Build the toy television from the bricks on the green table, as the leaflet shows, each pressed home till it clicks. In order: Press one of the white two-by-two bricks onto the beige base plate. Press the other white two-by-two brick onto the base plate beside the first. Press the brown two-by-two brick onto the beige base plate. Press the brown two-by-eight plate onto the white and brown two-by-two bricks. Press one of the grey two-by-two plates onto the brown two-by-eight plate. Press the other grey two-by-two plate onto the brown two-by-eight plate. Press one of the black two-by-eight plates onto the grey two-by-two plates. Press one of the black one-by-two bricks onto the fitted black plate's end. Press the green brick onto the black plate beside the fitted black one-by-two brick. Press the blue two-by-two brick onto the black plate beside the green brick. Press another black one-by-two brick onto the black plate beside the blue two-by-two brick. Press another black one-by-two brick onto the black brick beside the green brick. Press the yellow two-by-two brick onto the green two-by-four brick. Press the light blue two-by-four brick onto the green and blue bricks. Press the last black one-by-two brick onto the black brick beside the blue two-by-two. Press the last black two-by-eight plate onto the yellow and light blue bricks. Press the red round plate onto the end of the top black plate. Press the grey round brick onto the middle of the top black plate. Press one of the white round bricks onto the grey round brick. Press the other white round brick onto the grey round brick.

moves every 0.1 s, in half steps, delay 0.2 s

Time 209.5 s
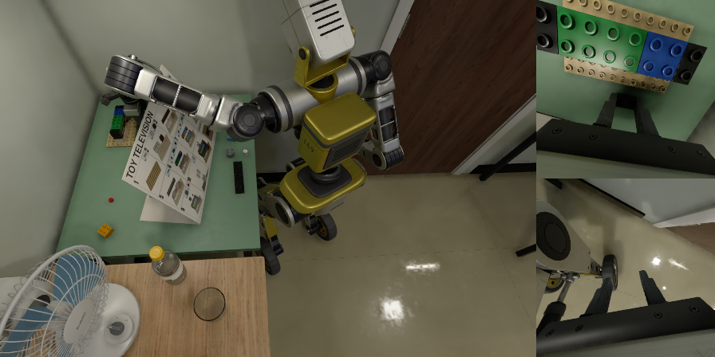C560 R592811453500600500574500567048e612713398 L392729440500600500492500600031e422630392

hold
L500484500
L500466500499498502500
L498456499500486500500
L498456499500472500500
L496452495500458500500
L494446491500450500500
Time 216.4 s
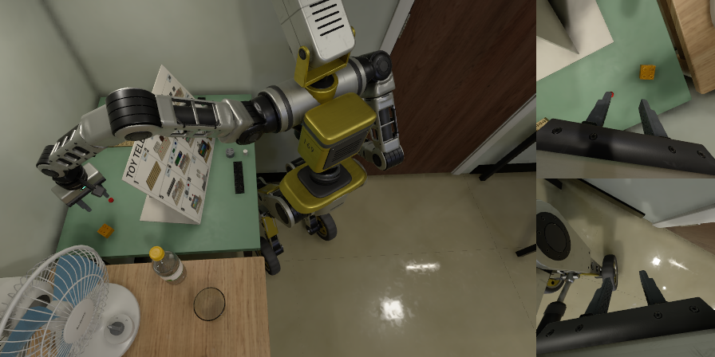C560 R592811453500600500574500567048e612713398 L384710342500600501440501420049e442613344

L502536472499486502500
L501528488
L500518497
L500508500
hold
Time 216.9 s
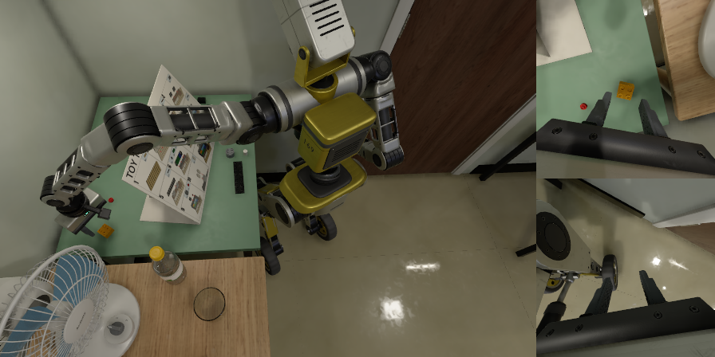C560 R592811453500600500574500567048e612713398 L385718332499600500451500413049e441618342

hold
hold
L499514502
L499528502
L499538502
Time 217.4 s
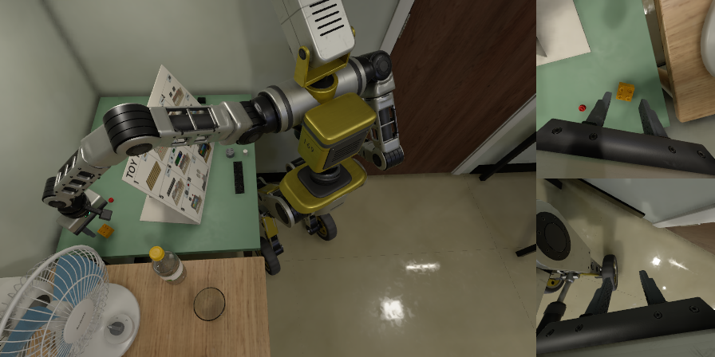C560 R592811453500600500574500567048e612713398 L385719332499600500451500413049e440618342

L500538500
L502532501
L500522500
L500512500
hold
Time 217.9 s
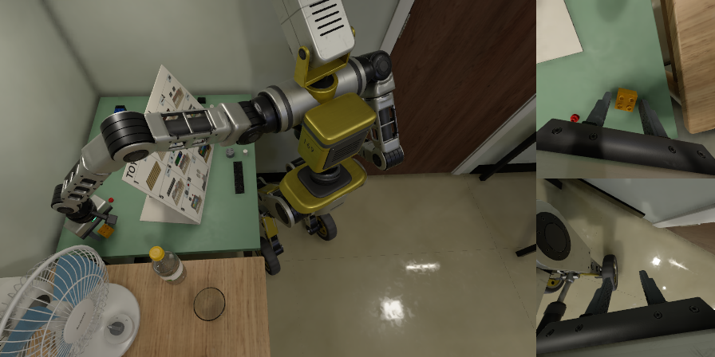C560 R592811453500600500574500567048e612713398 L385729333499600500451500413049e437624342

hold
hold
L500500500500500500460
L500500500500500500460
L500500500500500500460
hold
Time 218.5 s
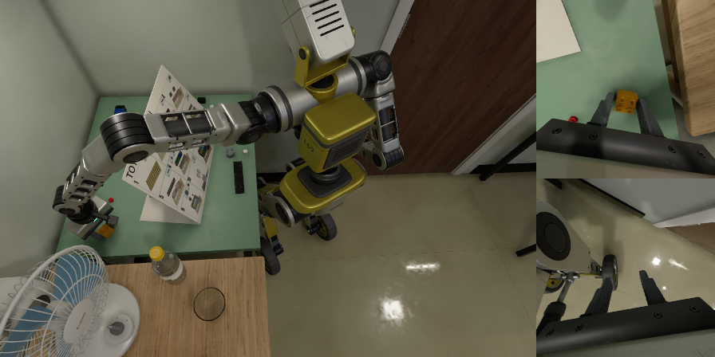C560 R592811453500600500574500567048e612713398 L385729332499600500451500413031e436624342

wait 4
L500482500
L499464502e514480498
L498450513500508500500e517472500
L497446532501516498500e517468507
L495448560500522497500e511466520
